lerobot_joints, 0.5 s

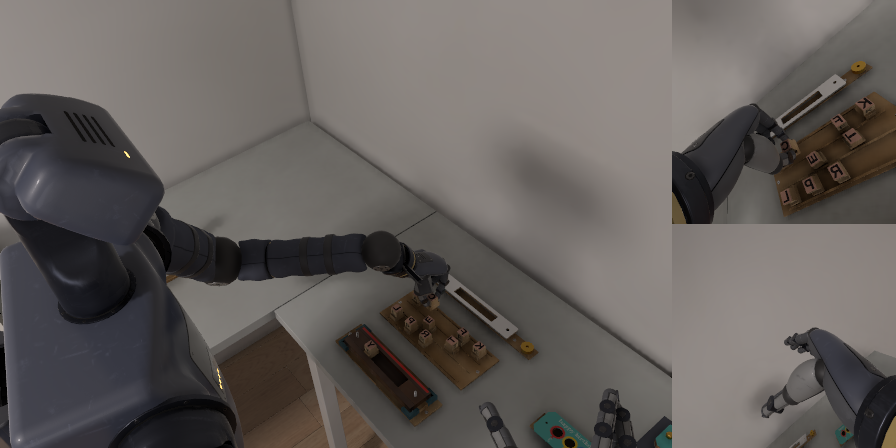R joints -22 35 38 142 -100 32 -118, 418 -277 1305, 50 87 3, 85 -50 20, 96, tips 15 -12 123, 21 106 124, 4 106 125, -13 107 122, -28 104 102. L joints 23 27 -34 91 9 -68 44, 578 217 883, 0 0 -100, -99 -16 0, 6, tips 15 -31 124, 16 -60 125, 7 -44 69, -10 -40 61, -21 -40 55. Torso joints 832. Camera 145 -516 1878, 24 70 -67, 90 -42 -12
{"right_j1.pos": -21.9, "right_j2.pos": 34.5, "right_j3.pos": 37.9, "right_j4.pos": 142.2, "right_j5.pos": -99.5, "right_j6.pos": 32.4, "right_j7.pos": -117.6, "right_grip.pos": 100, "right_thumb_x.pos": 14.9, "right_thumb_y.pos": -12.0, "right_thumb_z.pos": 123.1, "right_index_x.pos": 21.1, "right_index_y.pos": 105.6, "right_index_z.pos": 124.2, "right_middle_x.pos": 3.9, "right_middle_y.pos": 106.3, "right_middle_z.pos": 125.3, "right_ring_x.pos": -12.5, "right_ring_y.pos": 106.7, "right_ring_z.pos": 121.6, "right_little_x.pos": -28.1, "right_little_y.pos": 104.4, "right_little_z.pos": 102.2, "left_j1.pos": 22.7, "left_j2.pos": 27.1, "left_j3.pos": -34.4, "left_j4.pos": 91.4, "left_j5.pos": 9.4, "left_j6.pos": -67.9, "left_j7.pos": 44.0, "left_grip.pos": 6, "left_thumb_x.pos": 15.3, "left_thumb_y.pos": -31.3, "left_thumb_z.pos": 124.4, "left_index_x.pos": 15.6, "left_index_y.pos": -60.3, "left_index_z.pos": 125.5, "left_middle_x.pos": 6.7, "left_middle_y.pos": -43.8, "left_middle_z.pos": 69.1, "left_ring_x.pos": -10.0, "left_ring_y.pos": -40.0, "left_ring_z.pos": 61.1, "left_little_x.pos": -21.0, "left_little_y.pos": -39.9, "left_little_z.pos": 55.3, "t1.pos": 831.6}

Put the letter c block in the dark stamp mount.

{"right_j1.pos": -21.8, "right_j2.pos": 34.6, "right_j3.pos": 37.8, "right_j4.pos": 142.2, "right_j5.pos": -99.8, "right_j6.pos": 32.4, "right_j7.pos": -117.3, "right_grip.pos": 100, "right_thumb_x.pos": 14.9, "right_thumb_y.pos": -12.0, "right_thumb_z.pos": 123.1, "right_index_x.pos": 21.1, "right_index_y.pos": 105.6, "right_index_z.pos": 124.3, "right_middle_x.pos": 3.9, "right_middle_y.pos": 106.3, "right_middle_z.pos": 125.3, "right_ring_x.pos": -12.6, "right_ring_y.pos": 106.7, "right_ring_z.pos": 121.6, "right_little_x.pos": -28.2, "right_little_y.pos": 104.3, "right_little_z.pos": 102.2, "left_j1.pos": 16.0, "left_j2.pos": 25.5, "left_j3.pos": -38.0, "left_j4.pos": 106.7, "left_j5.pos": 1.5, "left_j6.pos": -78.8, "left_j7.pos": 51.5, "left_grip.pos": 0, "left_thumb_x.pos": 16.0, "left_thumb_y.pos": -37.5, "left_thumb_z.pos": 122.8, "left_index_x.pos": 16.5, "left_index_y.pos": -55.2, "left_index_z.pos": 124.3, "left_middle_x.pos": 6.6, "left_middle_y.pos": -43.8, "left_middle_z.pos": 68.0, "left_ring_x.pos": -10.0, "left_ring_y.pos": -40.5, "left_ring_z.pos": 60.4, "left_little_x.pos": -20.4, "left_little_y.pos": -39.5, "left_little_z.pos": 55.4, "t1.pos": 831.0}
